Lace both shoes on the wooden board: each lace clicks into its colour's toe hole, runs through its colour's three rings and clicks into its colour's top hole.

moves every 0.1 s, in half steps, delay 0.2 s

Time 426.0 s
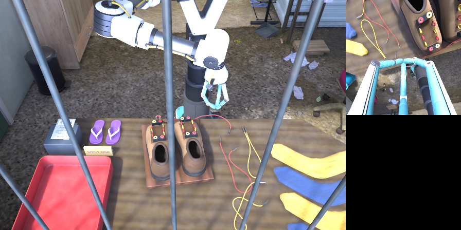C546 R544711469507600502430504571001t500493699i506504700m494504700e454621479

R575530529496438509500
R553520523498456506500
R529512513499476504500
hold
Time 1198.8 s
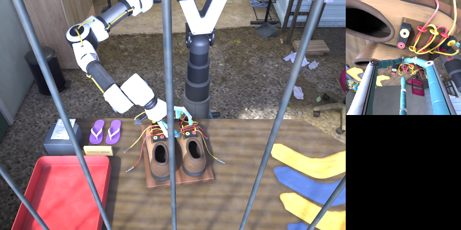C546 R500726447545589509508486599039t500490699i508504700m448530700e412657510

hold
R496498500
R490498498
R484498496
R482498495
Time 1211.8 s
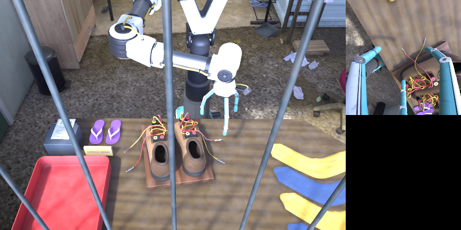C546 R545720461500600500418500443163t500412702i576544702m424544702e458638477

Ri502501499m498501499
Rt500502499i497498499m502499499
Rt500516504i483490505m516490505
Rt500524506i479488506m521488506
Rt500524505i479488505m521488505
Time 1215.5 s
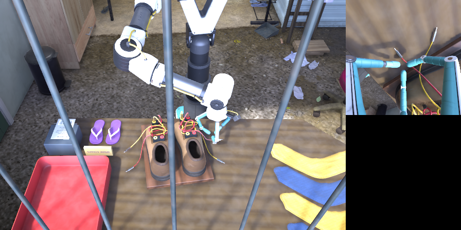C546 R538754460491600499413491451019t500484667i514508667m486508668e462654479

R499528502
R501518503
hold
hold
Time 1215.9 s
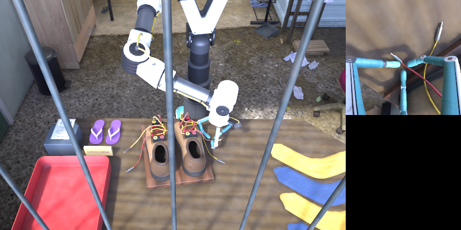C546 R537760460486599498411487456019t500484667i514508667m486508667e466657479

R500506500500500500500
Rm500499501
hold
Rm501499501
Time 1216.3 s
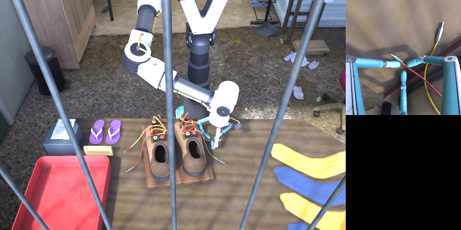C546 R537760460485599499411486456019t500484667i514508667m486509667e466657478

hold
hold
hold
Rt500502500i498499500m502498501
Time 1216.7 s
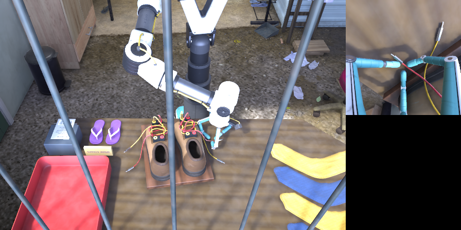C546 R537760460485599499411486456019t500484667i514508667m485508667e467657478

Rt500505500i496498500m504498500
Rt500505500i496498500
Rt500505500i496498500m504498500
Rt500505500i496497500
Rt500505500i496497500m504498500
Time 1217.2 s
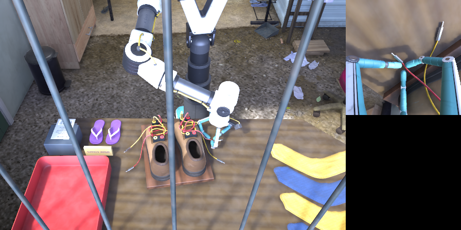C546 R537760460485599499411486456012t500490667i510506668m486508667e467657478

Rt500505500i496497500m500500501
Rt500505500i495497500
Rt500506499
Rt500504497i496497497m503498498
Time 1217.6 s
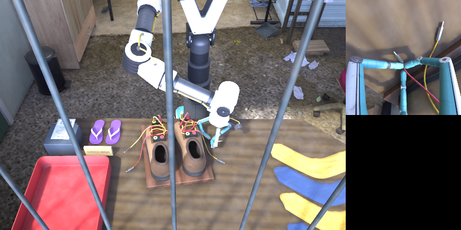C546 R537760460485599499411486456007t500494669i506504669m486508667e467657478

Rt500511492i487491490m513493493
Rt500518486i479486483m521488487
Rt500520484i476484480m523487485
Ri476483481m516491490
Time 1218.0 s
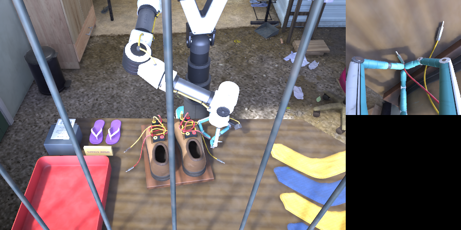C546 R537760460485599499411486456000t500497667i505506667m493504662e466657478

Rt500519486m516491491
Ri477483482
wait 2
R499498502
R499488502
R499474502
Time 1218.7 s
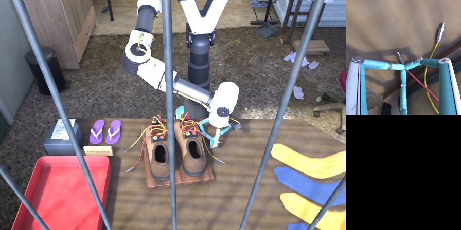C546 R538761460486599499411487456000t500498666i504506667m494504662e466658479

R503444503
R507416503t500516489i480485485m513492493
R512392502
R514380503499498502500t500517488i479485484
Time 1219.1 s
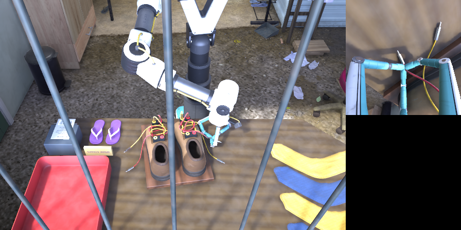C546 R537755460486599498411487456000t500498666i504506667m494504662e465654478

R511372498498490506500m514492492e502426488
R507370492496478511500
R503370482492464521500t500518487i478484483m515491491
R499372476489452528500
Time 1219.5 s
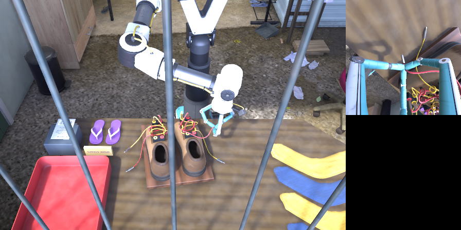C546 R539736459485599497413485453000t500498666i504506667m494504662e465642476

R486380469490444532500i477483482m516491491
R471394465492442538500
R445422464494442538500
R426450463497444542500
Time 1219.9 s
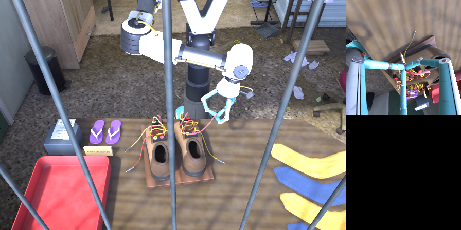C546 R537715454473595485432470433000t500498666i504506667m494504662e470628475

R419480466499444542500
R424504470500446545500
R436524477501448548500
R449536482503452548500
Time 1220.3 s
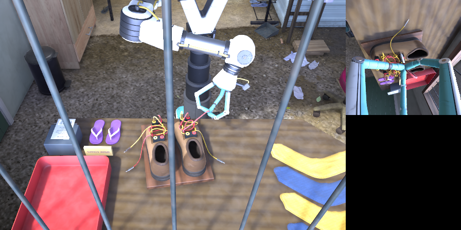C546 R524707446459587472466456417000t500498666i504506667m494504662e469620476

R462536487504458545500
R471530491505468536500
R482518495504480523500
R492508499502490511500
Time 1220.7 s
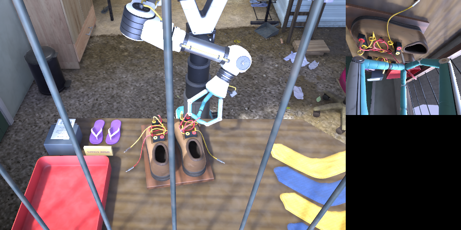C546 R515712442447574460502453412000t500498666i504506667m494504662e473620475

hold
R501500503
hold
hold
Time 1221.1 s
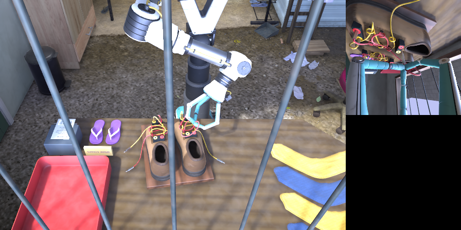C546 R513713441444571457511455411000t500498666i504506667m494504662e474621475

hold
hold
hold
hold
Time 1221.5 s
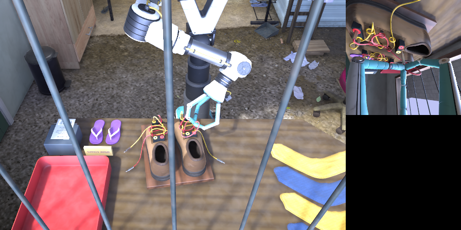C546 R513713441444571457511455411000t500498666i504506667m494504662e474621475

R498502499
R494508498
R491516496
R493518497
R496518499
R501516503
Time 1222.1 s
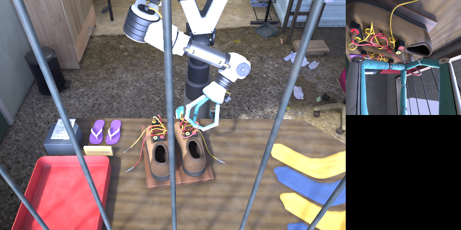C546 R512715440444571457511455411000t500498666i504506667m494504662e474622475

R504512506
R506510507
R506506507
hold
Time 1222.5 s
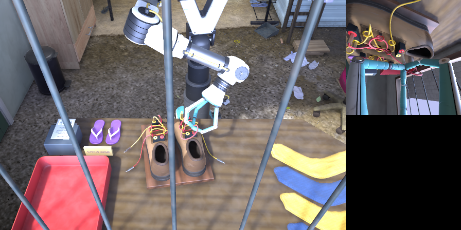C546 R511718440444571457511455411000t500498666i504506667m494504662e474623475

hold
hold
R503504503
R506508507
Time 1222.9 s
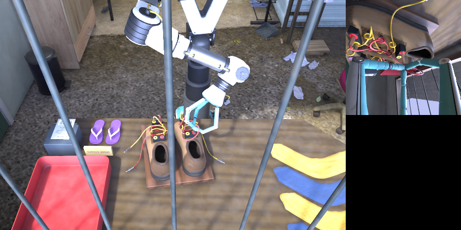C546 R512718441444571457511455411000t500498666i504506667m494504662e475624475

R506514507
R504518506t500518487
R501518503
R501516503
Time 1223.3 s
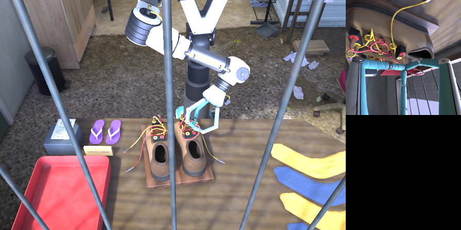C546 R512720441444571457510455411000t500499665i503506667m494504662e475625474

R501516503
hold
hold
Rm516489490
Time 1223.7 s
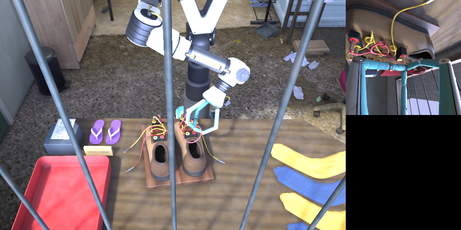C546 R512721442444571457510455412000t500500664i503507666m494505662e475625474

hold
hold
hold
hold
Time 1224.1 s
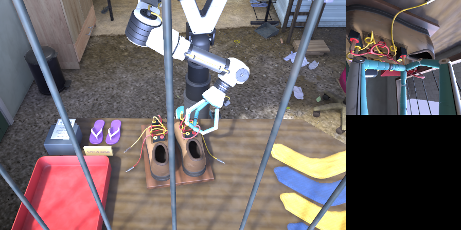C546 R512721442444571457510455411000t500500664i503507666m493504663e475625474

hold
hold
hold
R502508501
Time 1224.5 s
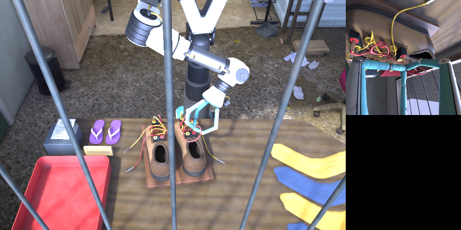C546 R512721442445571457510455411000t500500664i503507666m493504663e475625474

R502502501
R502496501
R501492503
R501492503
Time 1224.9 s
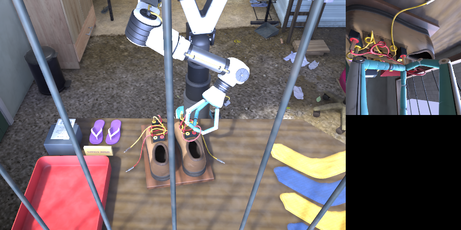C546 R512720441445571457510455411000t500500664i503507666m493504663e475625474

hold
hold
hold
hold
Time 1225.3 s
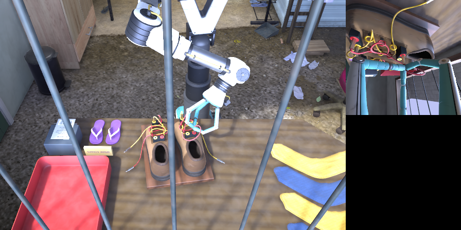C546 R512720441444571457511455411000t500499665i503506667m493503664e475625474

R501494503
hold
hold
hold
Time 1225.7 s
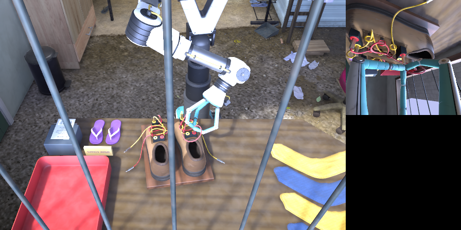C546 R512720441444571457511455411000t500499665i503506667m493503664e475624474

hold
hold
hold
Rt500515490i480484485m515492490
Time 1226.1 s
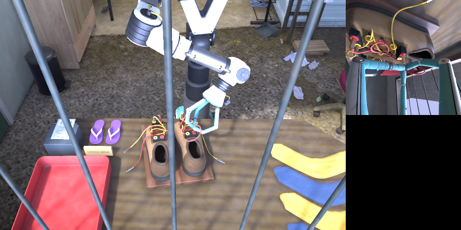C546 R512720441444571457511455411000t500499665i503506667m493503664e475624474

Rt500503496i492491492m507497496
Rt500490501i505499499m497503502
Rt500486503i510502501m493505504
Rt500486503i511503501m492507505
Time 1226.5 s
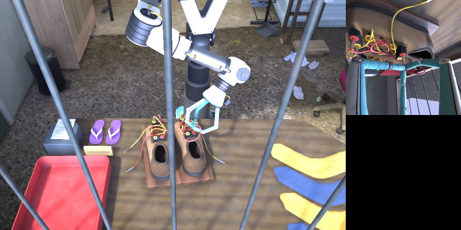C546 R512719441444571457511455411000t500496665i505505667m493502663e475624474

Rt500494502
Rt500499500i502501500m498501500
hold
Ri499500500m501499500
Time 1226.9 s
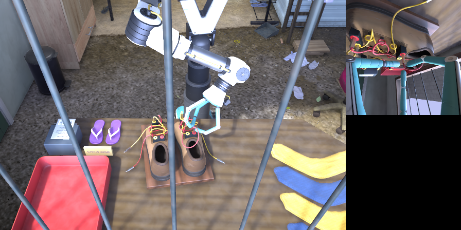C546 R512719441444571457511455411021t500483668i515508668m485509668e475624474

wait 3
R505492504
R508484507
R515474512
R521464517
R526450521e520460504
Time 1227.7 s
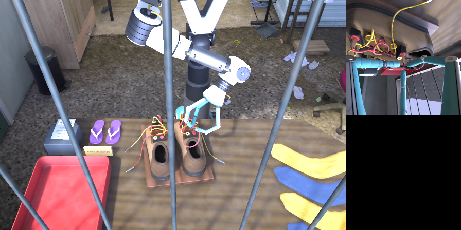C546 R513718442444571457511455411019t500484667i514508668m486508668e476623474

R532434523e525438508
R535416526e532420512
R536406529e531410519
R531410525e525422518
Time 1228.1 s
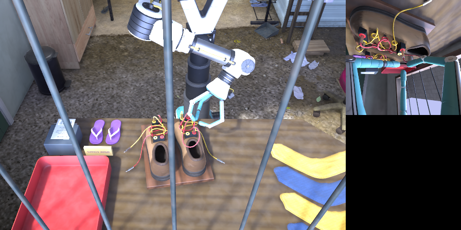C546 R517710445444571457511455411019t500484667i514508668m486508668e480614476

R524430520
R516454513
hold
R503490503
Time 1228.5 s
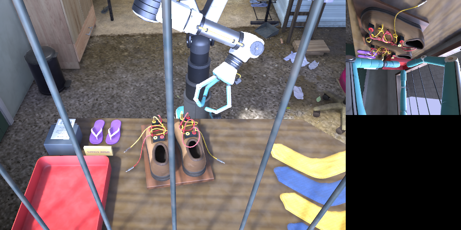C546 R522696449444571457511455412019t500484667i514508668m486508668e483604478

hold
hold
R489498502496506494500
R471498502491516486500
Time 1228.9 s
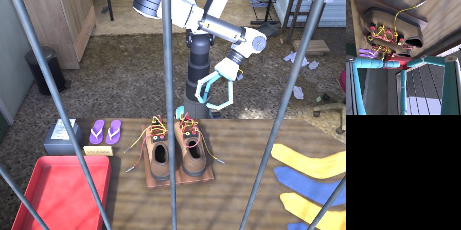C546 R522695449444571457511455411019t500484667i514508668m486508668e483603478

R444498502485530473500
R418498500480544462500
R401498500477556455500
R393498499476562452500
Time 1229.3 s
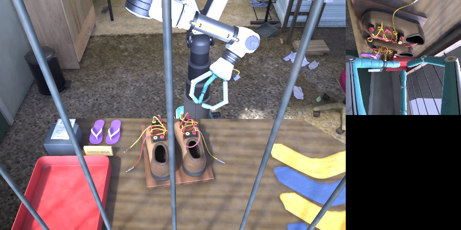C546 R515695449448575460492449415019t500484667i514508668m486508668e472603479

R392498501476564452500
R392498501477566455500
R392500501481568456500
R393500499482570457500
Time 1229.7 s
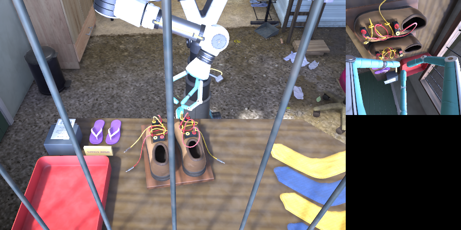C546 R497695449457584467449447433019t500484667i514508668m486508668e445605486

R395502500484572457500e367530583
R397506501485574460500
R404514504489574461500
R412524505491574462500
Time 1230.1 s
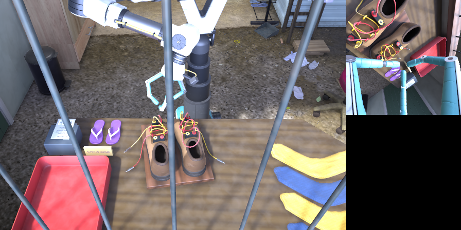C546 R479697449467591474415459466019t500484667i514508668m486508668e423610498

R422538506492576465500
R431552507496576466500
R443566510497578469500
R451574511501578470500
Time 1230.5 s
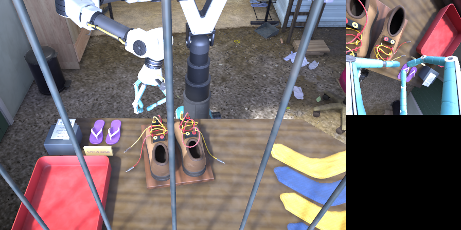C546 R466703450478596483403479509019t500484667i514508668m486508668e409618510

R454580512502578473500e467540541
R457584511504580474500e470538538
R459586512506580474500e476534534
R461586513507576477500
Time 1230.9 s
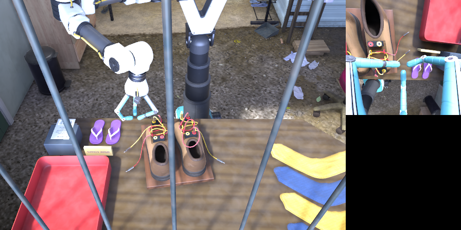C546 R458717451489599492414494551019t500484667i514508668m486508668e403625517

R468588511507562481500
R477590508505544487500
R489588506503526493500
R497586503
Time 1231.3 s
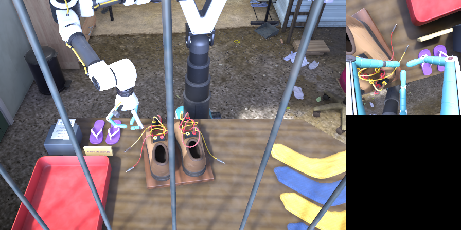C546 R453732453499600499440500580019t500484667i514508668m486508668e401631520

R501570503
R501552503
R501530503
hold
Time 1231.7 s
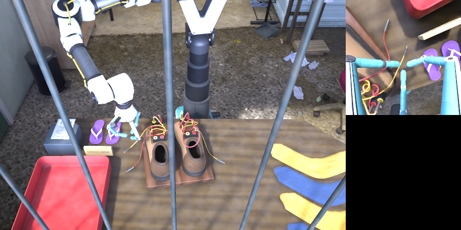C546 R452745453500600500444500583019t500484667i514508668m486508668e402635518

hold
hold
hold
R503508503
R503522503
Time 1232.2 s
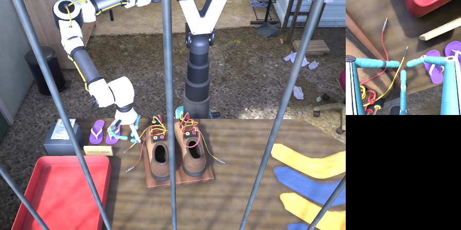C546 R452747454500600500444500583019t500484667i514508668m486508668e402636517

R503540503500502500500
R501552503500504500500
R501552503
R501544503e514512482
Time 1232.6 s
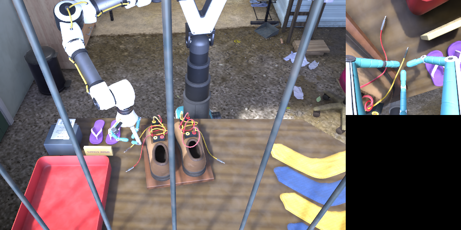C546 R452753454500600500445500583019t500484667i514508668m486508668e404638516

R503534503e509508488
R502524501
R501514503
hold
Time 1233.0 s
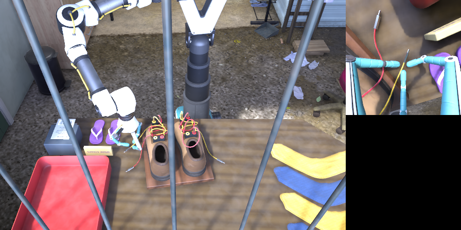C546 R452760454500600500445500584019t500484667i514508668m486508668e405639513

hold
hold
Rt500504501i496497500m505497500
hold
Rt500505501i496498500m505497500
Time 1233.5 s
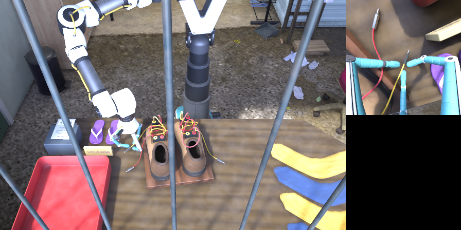C546 R452761454500600500445500584017t500485667i513508668m488507668e406640513

Rt500505500i495498500m505497499
Rt500505500i496498500m505497500
Rt500505500i496497500m505497500
Rt500505500i496497500m505497500
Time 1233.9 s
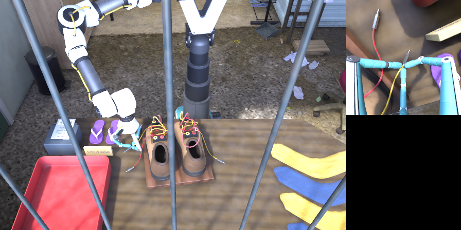C546 R452761454500600500445501584003t500491667i507504668m494504668e406640513

Rt500505500i495497500m501499499
Rt500500499i495497499
Rt500501499i498499498m502498498
Rt500509495i490494493m511493493
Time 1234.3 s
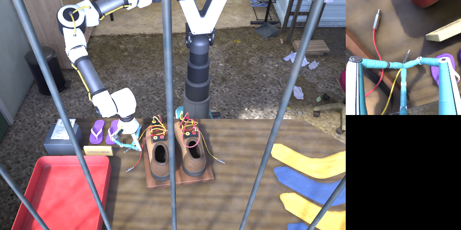C546 R453760453500600499445501584001t500493668i506503669m494504669e406640513

Rt500517489i482490486m519489486
Rt500521485i476486480m524485481
hold
Ri477486482
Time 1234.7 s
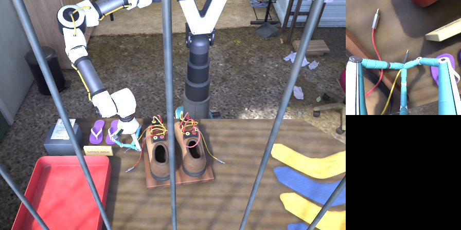C546 R452761454500600500445500584000t500494666i505503667m497503667e406640513

Rm521486483
hold
hold
hold
hold
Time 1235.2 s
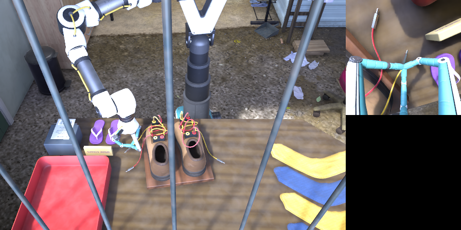C546 R452761454500600500445500584000t500495665i504503666m498503666e406640513

R503490503
R503478503
R502454501
R500426500
